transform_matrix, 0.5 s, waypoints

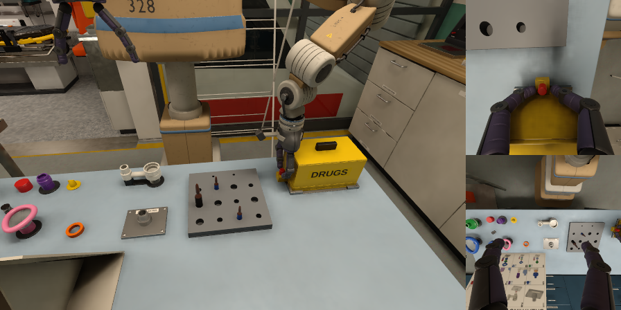R 283 -131 347, 0 0 -100, 0 100 0, 126, tips 0 -74 146, 0 74 147. L 339 295 42, 0 0 -100, -100 -4 0, 24, tips 0 20 145, 0 -20 146. Base. Camera 829 105 505, -77 7 -63, 9 100 1
right matrix: -1.000 0.001 -0.003 0.283 0.001 1.000 -0.002 -0.131 0.003 -0.002 -1.000 0.347; gripper: 0.126; thumb: 0.000 -0.074 0.146; index: 0.000 0.074 0.147
left matrix: 0.045 -0.999 0.005 0.339 -0.999 -0.045 -0.003 0.295 0.003 -0.005 -1.000 0.042; gripper: 0.024; thumb: 0.000 0.020 0.145; index: 0.000 -0.020 0.146
base: 0.000 0.000 0.000

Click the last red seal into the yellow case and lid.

right matrix: -1.000 0.000 -0.002 0.282 0.000 1.000 -0.002 -0.131 0.002 -0.002 -1.000 0.347
left matrix: 0.046 -0.999 0.005 0.340 -0.999 -0.046 -0.003 0.278 0.003 -0.005 -1.000 0.104; gripper: 0.050; thumb: 0.000 0.033 0.146; index: 0.000 -0.034 0.147
